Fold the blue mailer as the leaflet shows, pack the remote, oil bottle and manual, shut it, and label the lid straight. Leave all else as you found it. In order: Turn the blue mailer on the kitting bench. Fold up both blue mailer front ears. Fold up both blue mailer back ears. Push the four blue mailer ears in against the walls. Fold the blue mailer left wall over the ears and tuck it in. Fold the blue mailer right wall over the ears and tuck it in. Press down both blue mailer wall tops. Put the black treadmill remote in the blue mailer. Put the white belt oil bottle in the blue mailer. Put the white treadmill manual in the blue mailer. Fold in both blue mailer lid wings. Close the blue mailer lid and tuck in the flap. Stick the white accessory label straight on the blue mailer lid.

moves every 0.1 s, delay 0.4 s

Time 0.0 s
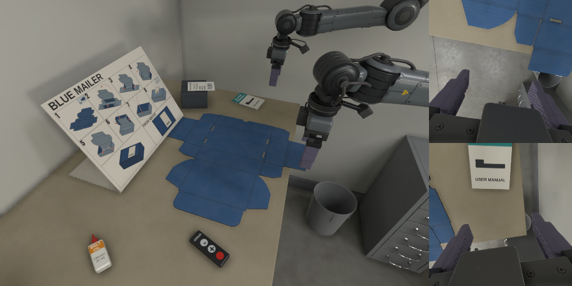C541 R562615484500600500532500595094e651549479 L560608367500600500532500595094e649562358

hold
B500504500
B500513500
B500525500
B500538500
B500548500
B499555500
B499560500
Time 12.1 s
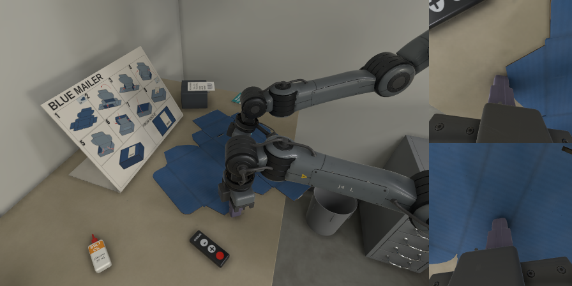C541 R517644398482598498532507595000e615571407 L513645346501600500470500595000e595584317

L475500515499504503500
L477500516499507506500
L478499517498511509500
L476499519498513513500
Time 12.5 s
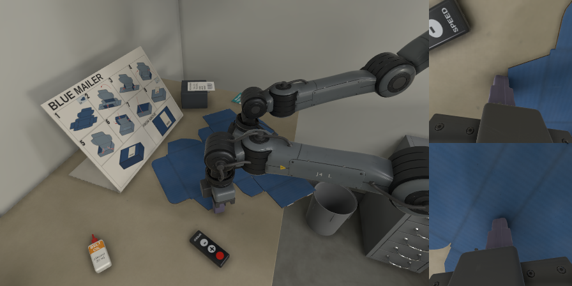C541 R517643398482598499532507595000e616571407 L501645349500600500470500595000e584574322

L476499522499514515500
L479499520500514515500
L483499518500514514500
L483499520501513515500
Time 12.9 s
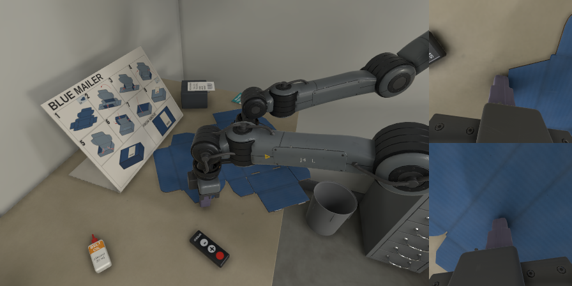C541 R518644398482598499532507595000e616571407 L492645355491600497482501598000e578567325

L484499521502513515500
L485499521503514515500
L487499521503514514500
L488499521503513512500
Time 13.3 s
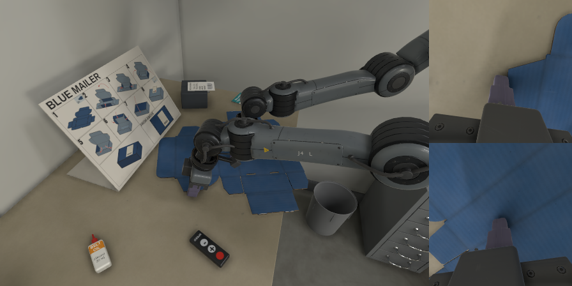C541 R517644398482598499532507595000e615571407 L483644363470595500502501600000e579568326

L492500515502508507500
hold
hold
hold
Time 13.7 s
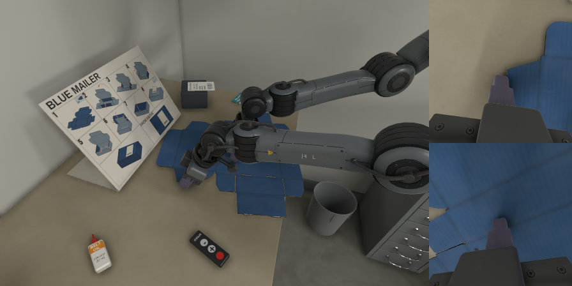C541 R518644398482598499532507595000e616571407 L477643371452587510522500598000e580570326

R504490503 L501497493
R508479508500499500500 L503493486
R520484520501498499500 L509485480
R533496532501497498500 L516477478500501499500
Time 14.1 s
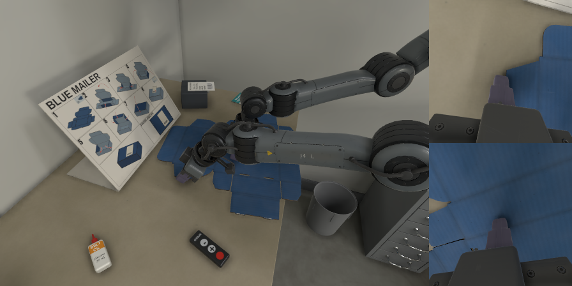C541 R518644398482598499532507595000e616571407 L475643374449585514526500596000e580569326

R540502538501497498500 L530481478499501497500
R540502538501496498500 L541490479498500494500
R539502538501496497500 L545496480498501492500
R538501538501497497500 L546499481498501492500
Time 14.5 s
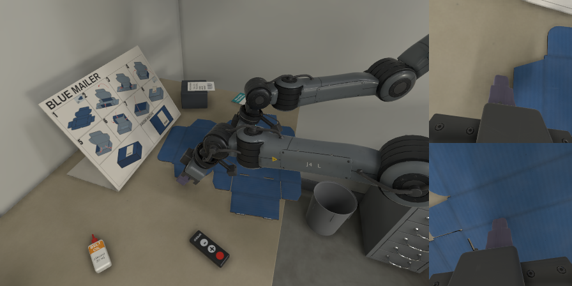C541 R524638404484599499530506595000e626580411 L478637367449585514527500596000e587579318

R538501538501497497500 L549500481497501492500
R539502538501496497500 L550501481497501491500
R538502537501496498500 L549501481498501491500
R538502537501497498500 L548501481498501491500
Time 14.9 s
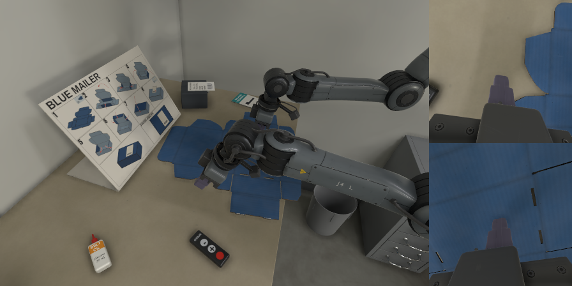C541 R542638422487599499525504597000e641589417 L495633358457589513528500596000e602589310

R537504535501497497500 L549502481497501491500
R533507531501497498500 L549501482497501491500
R520511518501498499500 L549500482497501491500
R507514505 L546501482497501492500
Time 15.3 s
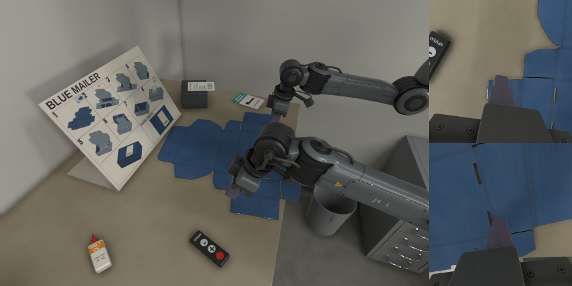C541 R559639438490599500519502598000e653594418 L517632350468594511530499595000e617595305

R499511495 L528501488498501495500
R498506490500502500500
R500501488500504500500
R502501485500504500500 L499501500500499499500
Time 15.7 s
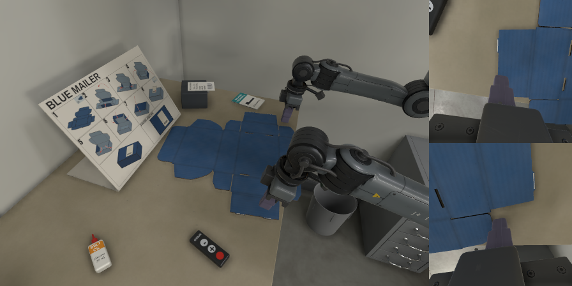C541 R571643449492600501516500599000e660595419 L539632342480598507532499595000e631597299

R503501484500505500500 L501501499
R503501484500505500500
R503501483500505500500
R503501484500505500500
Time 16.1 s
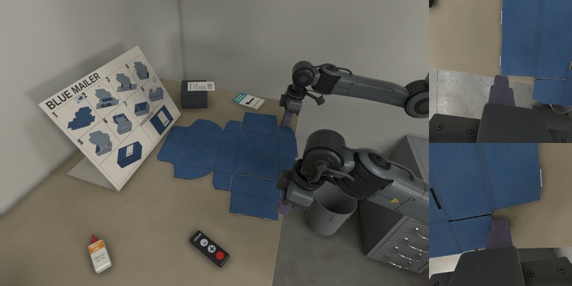C541 R570645445492600501519500598000e662596418 L543632340483598506532499595000e632597299

R502501484499505500500
R502501484499505500500
R501501488
hold
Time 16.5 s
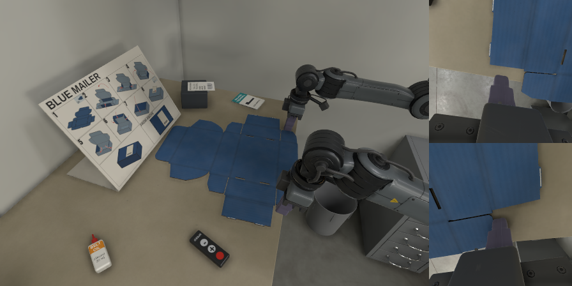C541 R572645438493600503528499596000e665596418 L543633340484598506531499595000e632597299

hold
hold
R499500504500499500500 L499514503498499495500
R499499508500498500500 L498528507496499492500
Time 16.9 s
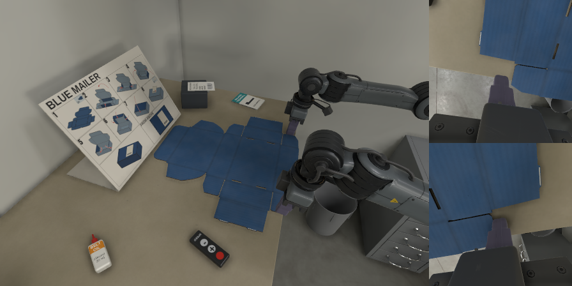C541 R573645434493600503532500595000e666597418 L543633340484598506531499595000e632597299

R498499509 L498527507497499494500
R499499503 L500520505499499496500
R500501496 L502512504
R498502494 L502505505
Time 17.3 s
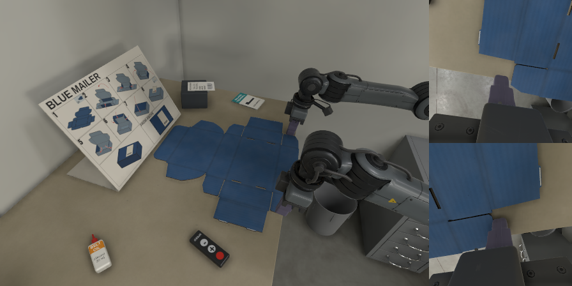C541 R572645435493600502530500595000e665596418 L543639341490599503531500595000e629597301

R498500495 L502500506
R498498495 L501497505
R498496496 L501494503
R499493497 L501493503
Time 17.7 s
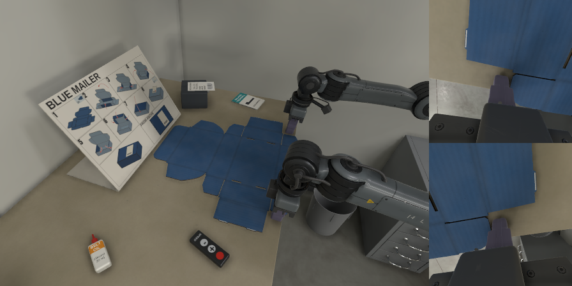C541 R572645435493600502530500595000e665596418 L543645344494600502530500595000e627597302

R499491497 L501491504
R498490496 L502490504
R498488495 L502488505
R497486493 L502487507
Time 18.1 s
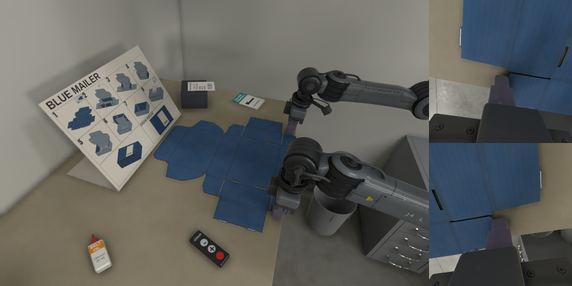C541 R572643434493600503530499595000e665596418 L543643345493600502530500596000e627597302

R497486491 L503487509
R497487490 L504487510
R496490487 L504490513
R495493483 L505493516
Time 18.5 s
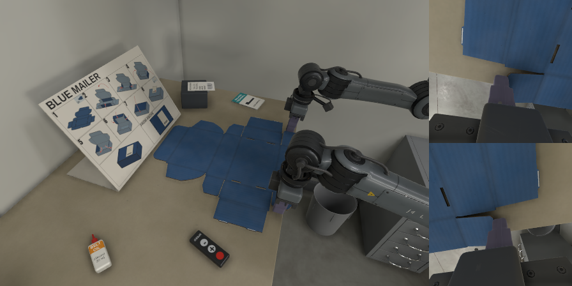C541 R571639433493600503530499595000e664596418 L544638346493600502530501596000e626596302

R493498478 L507498522
R491504473 L509503527
R492503473 L510503526
R492502474 L508503526
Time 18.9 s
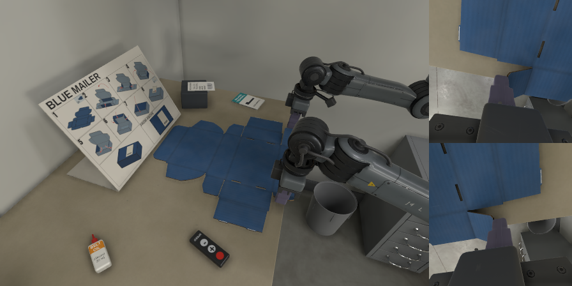C541 R570633429493600503530499595000e662596419 L545632350494600501530501595000e624596303

R492507476 L508507524
R493511479 L507511521
R495514483 L506514517
R496515488 L504515512
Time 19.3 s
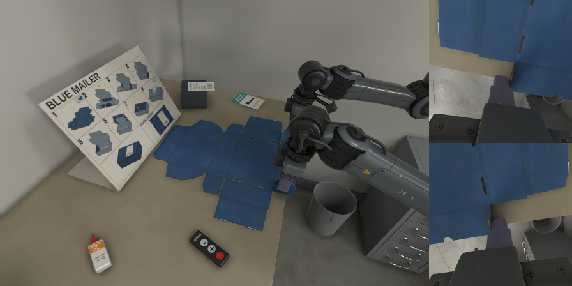C541 R566633417493600503530499595000e659595417 L549633361494600502530500595000e622596306

R497514492 L503515507
R499510495 L502511504
R501496500 L500496499
R502481505 L498482495
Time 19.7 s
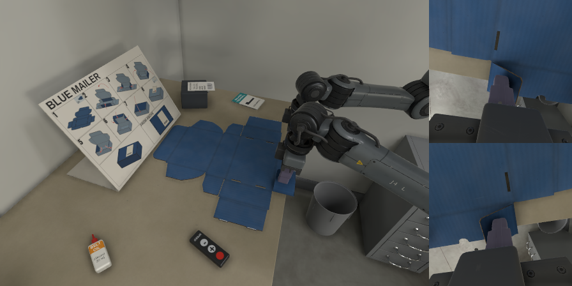C541 R564639409493600503530499595000e657595416 L551638370494600502530500595000e621595308

R504477513 L495478487
R506481521 L493481480
R508488527 L491487473
R506494532 L487493471
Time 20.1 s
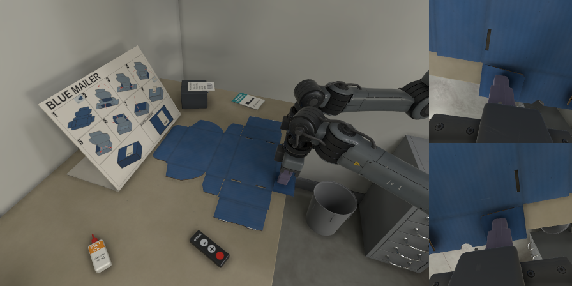C541 R564638408493600503530500595000e657595416 L552638370494600502530500595000e621595308

R494497535 L474497475500500501500
R478498537500500501500 L461498482
R464497537501500502500 L449497491500500502500
R458497535501500503500 L445498497501500503500
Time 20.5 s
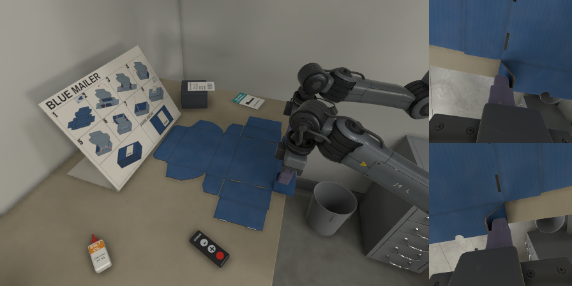C541 R566632418493600502530500595000e659595417 L548632361494600502530500595000e622596306

R456498533501500503500 L445498499501500503500
R456499532501500502500 L445498499500500503500
R455498533501500503500 L444498499500500503500
R457497531501500503500 L448497499501500503500
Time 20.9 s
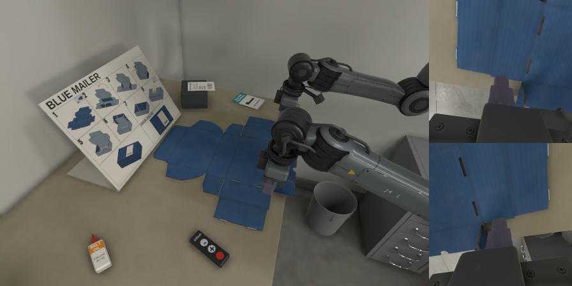C541 R555631434491600503530500595000e646591421 L530631354492600503530500595000e611592311

R475498519 L469498500
R493499506
hold
L502501499
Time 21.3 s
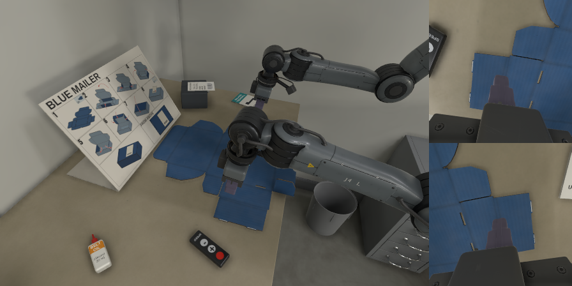C541 R535630448487599503530501595000e628581427 L505630354488599504530500595000e593583316

R497503500 L497502501
R491517500 L494517506500499500500
R486531500 L492531510
R487530500501499500500 L493530510500499500500
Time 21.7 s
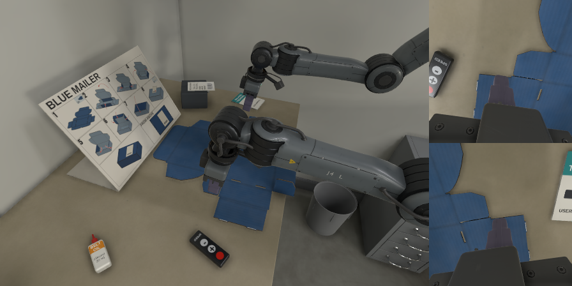C541 R532630451487599504530500595000e627580428 L501630354487599504530500595000e591582316

R491522499 L495522508
R496514497 L499515505
R499508495 L501508504
R498503494 L502503505
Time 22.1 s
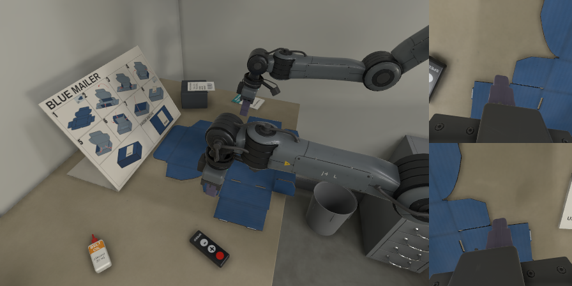C541 R527639451487599504530500595000e621575429 L498639356487599504529500596000e588579319

R498499494 L502499506
R499497495 L501496503
R500494497 L501493502
R499492498 L501492503
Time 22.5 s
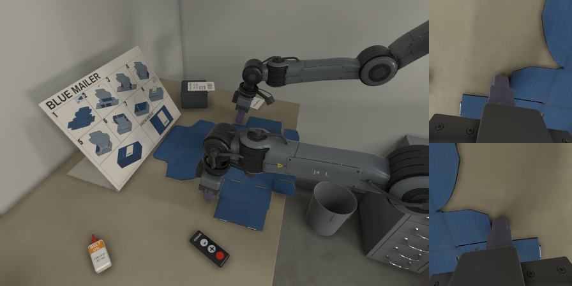C541 R525644450487599505529499596000e620574428 L498645359487599504529500596000e587577320

R499491497 L501491503
R499489496 L501489504
R498486494 L502487505
R497485493 L503486507
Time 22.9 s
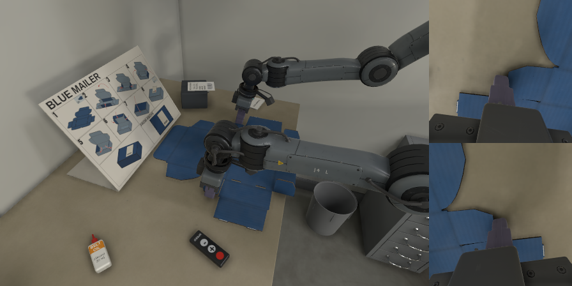C541 R525643449487599505529499596000e620574428 L498642360487599504529500596000e587578320

R497486491 L503486509
R497487490 L503487510
R496489488 L504489512
R495494482 L506494518
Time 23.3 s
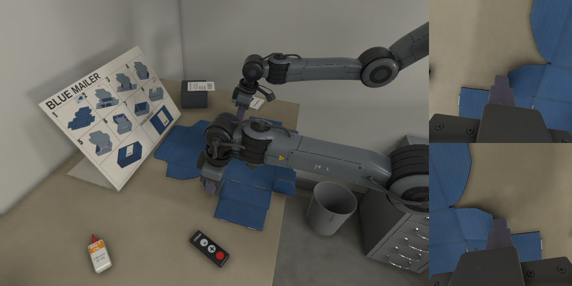C541 R525638448487599505529499596000e620575427 L498637361487599504529500596000e588578321

R493500476499500501500 L507500524
R493504473 L509504526
R493504472 L509502524
R492504474 L507503524
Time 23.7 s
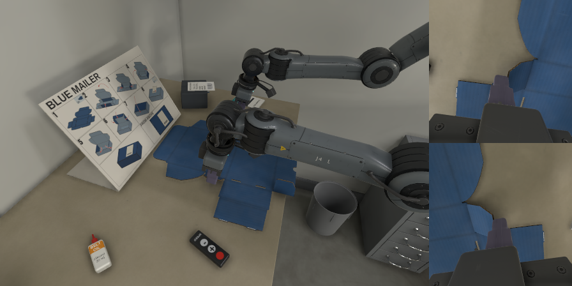C541 R523632443487599505529499596000e620574425 L499632365487599503528501596000e587577323

R492507477 L506507524
R493512479 L507512521
R495515481 L506515515
R497514488 L504515510
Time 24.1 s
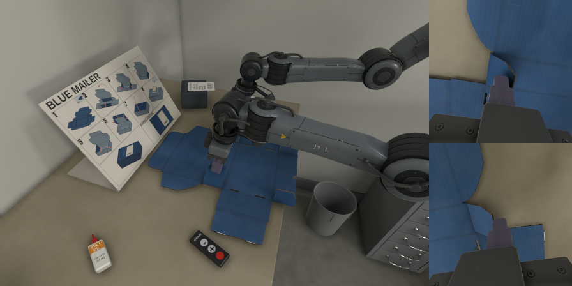C541 R519634431486599504529500596000e617573421 L503633378487599504529500596000e587575328

R498511495 L502511507
R499503498 L500503504
R500495500 L499495500
R502487506 L498486493
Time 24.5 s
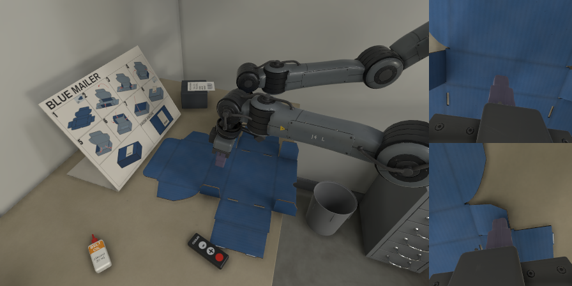C541 R517639423486599504529500596000e614570417 L506639385487599504529500596000e587572333

R504481513 L496480486
R506482520 L494482480
R508487525 L493488475
R514494529 L495495469
